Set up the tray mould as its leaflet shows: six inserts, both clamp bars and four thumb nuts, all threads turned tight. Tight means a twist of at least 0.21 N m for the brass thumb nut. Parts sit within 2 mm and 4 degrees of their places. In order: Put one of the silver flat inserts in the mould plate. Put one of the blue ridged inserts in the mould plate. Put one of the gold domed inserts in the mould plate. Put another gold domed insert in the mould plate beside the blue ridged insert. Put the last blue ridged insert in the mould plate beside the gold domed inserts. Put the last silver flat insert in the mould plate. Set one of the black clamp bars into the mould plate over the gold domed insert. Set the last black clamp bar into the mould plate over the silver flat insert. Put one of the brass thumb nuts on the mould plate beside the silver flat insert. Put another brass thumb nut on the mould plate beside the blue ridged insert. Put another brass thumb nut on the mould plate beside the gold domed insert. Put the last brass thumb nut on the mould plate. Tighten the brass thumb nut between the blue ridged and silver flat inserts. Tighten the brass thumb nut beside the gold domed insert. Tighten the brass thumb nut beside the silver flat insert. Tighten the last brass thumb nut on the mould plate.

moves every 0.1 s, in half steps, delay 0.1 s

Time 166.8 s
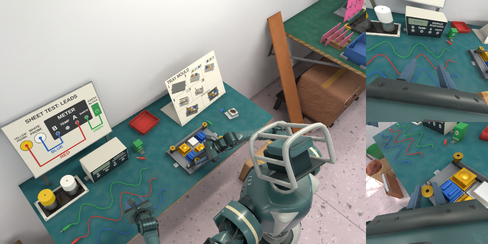C550 R525817451425563482478500597028e635801485 L453805389461557572588500547054e505762282

R460506493
R468506493
R481510497
R494512499
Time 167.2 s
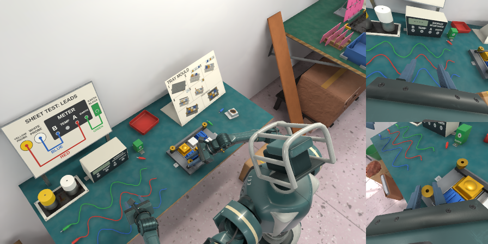C550 R517818450425563482478501597028e627803483 L453805389461557572588500547054e505762282

R500512500500500502500
R502512500
R502512500
R500512500
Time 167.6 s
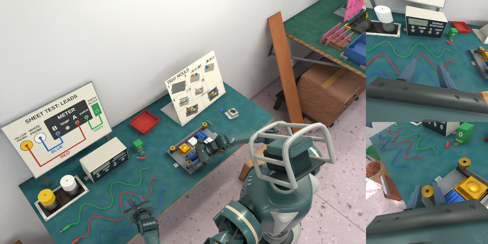C550 R516821449424563482478500597028e627804482 L453805389461557573588500547054e505762282

hold
hold
R500502500500500498513 L507502515495494497488
L516502534489486494500
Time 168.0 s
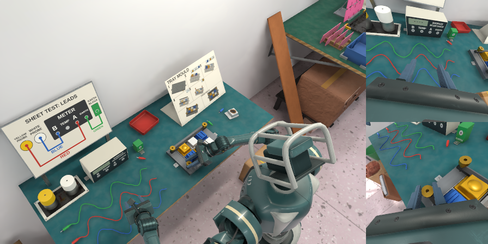C550 R516822449424563483478500598027e627805482 L453805389461557573588500547054e505762282

R500500500500500500500 L526500552484480491500
R500496502 L529500562481474487500
R500478500 L530500568481470485500
R501460504 L531500570481468485500
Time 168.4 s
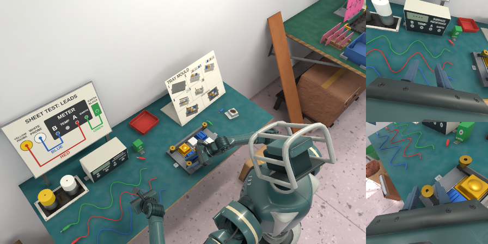C550 R516822449424563483478500598040e627805482 L458806399456566561581500559042e494759292

R507450519501494496500 L533500569481468485500
R515454540504490487500 L535502569481468483500e445460636
R523470561508486478500 L535504569482468481500e460458631
R527486572509482472500 L535502569484470480500
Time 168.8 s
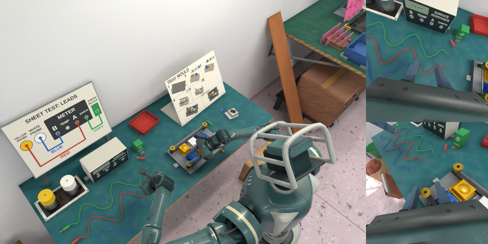C550 R518813453427566481474500597040e626798486 L465806415453578540565500576042e480752318

R530494578509480470500 L537502569486470480500
R532494580511478470500 L537504571488470480500
R532496580513478471500 L537506573488470480500
R532496580515480473500 L538506575490470479500
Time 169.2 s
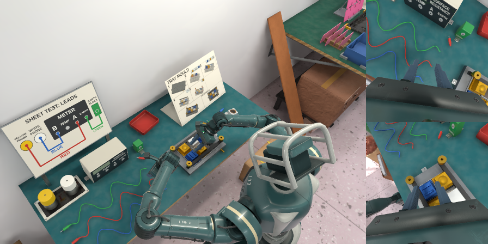C550 R525810469446581477460500592040e625787492 L473806430458588522546500589042e477746345

R533498581515480473500 L539508572492470479500
R533500581515480473500 L539508572494470479500
R531502582517480473500 L540510574494470479500
R531502582520480474500 L540510576496470476500
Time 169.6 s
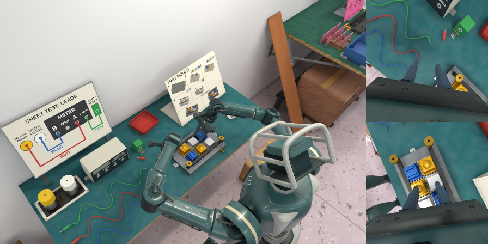C550 R532810486466592479446500584040e622779494 L481808445470595508525500597042e481747368

R533504583520480474500 L542512576498470476500
R533506583520480476500 L540512576500470478500
R531508582522480478500 L538514577502470477500
R531510580522480478500 L536518575502472479500
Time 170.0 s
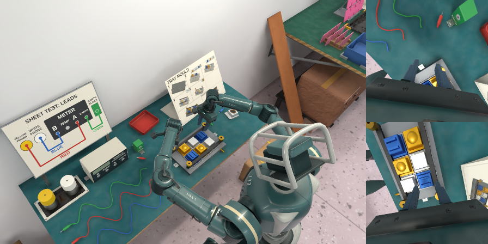C550 R538811503487598488434500575040e618772495 L491811461487599500503501600042e490751386

R523518561517484483500 L528524556501478486500
R513524536510490490500 L518526535503486491500
R505518515 L507518517503494495500
hold
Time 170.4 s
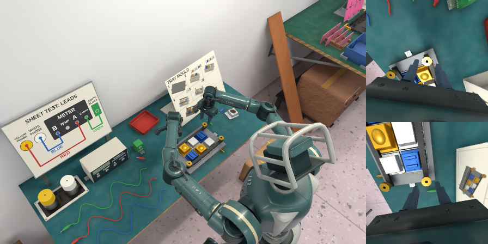C550 R543815516499600499426500567040e615769494 L497815473499600499487501599042e499757398

hold
hold
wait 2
L496500501
hold
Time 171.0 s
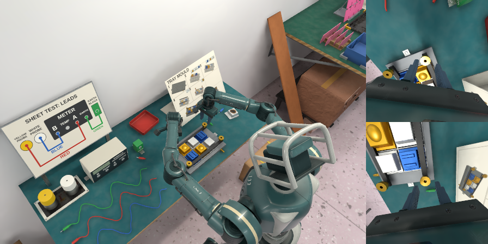C550 R543815516500600500426500567040e615770494 L497816474500600500487500599042e499757398

hold
hold
R499504496500464500497 L502502498500478500497
R499508494500426498500 L505506495500456500500
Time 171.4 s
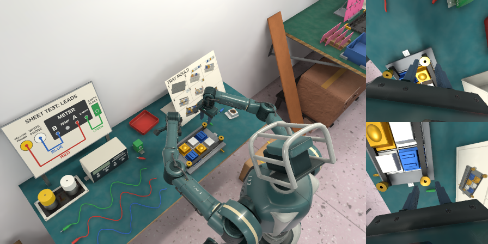C550 R543815516500600500426500567040e615770494 L497816474500600500486500599042e500757398

R499512492500412498500 L505514493500446500500
R499516494500410498500 L505518493500446500500
R501520496500410498500 L504522497500446498500
R500520498500410498500 L502522500500446498500
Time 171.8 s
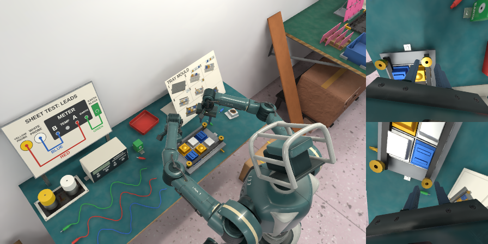C550 R543818515500600500401500515037e615770494 L498819473500600500453500588039e498758397

R500522500498410498500 L500522500500448500500
R500520500498410498500 L500518500500448502500
R502514500500410500500 L500514500500446500500e503496504
R500508500500416500500 L500510500500450500500e503494504
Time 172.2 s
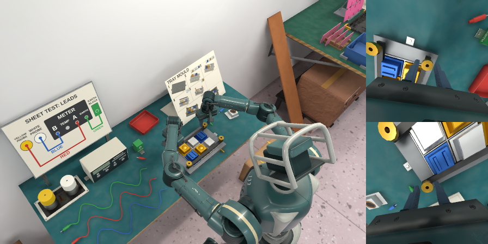C550 R543822515500600500413500451037e615770494 L498823473500600500423500563039e499760398

R500504500500446500500 L500504500500468500500
hold
hold
hold
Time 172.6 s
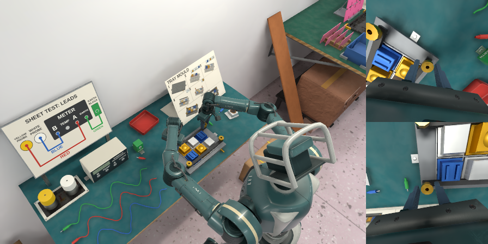C550 R543824515500600500439500420037e616770495 L498825473500600500410500543039e499760398

hold
R500500500500500498486 L498500500500500500486
hold
R500500500500500500500 L500500500
hold
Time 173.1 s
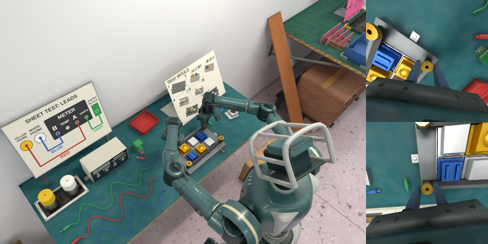C550 R543823514500600500439500420030e615770494 L498824473500600500410500543029e499760398

R500500500500508500500 L502500500500508500500
R500500500500546500494 L502500500500546500495
R500500500500588502500 L502500500500590500500
R500500500500610502500 L502500500500610500500
